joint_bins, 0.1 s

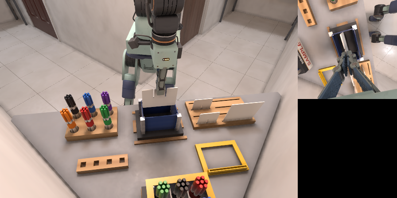R joints 1 17 17 110 -6 54 -86, 455 100 214, 0 0 -100, -97 -25 0, 2. Torso joints 362. Base. Camera 887 119 625, -68 -9 -73, -13 99 0

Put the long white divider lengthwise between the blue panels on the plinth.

127 129 128 128 127 126 129 0 128 128 128 128
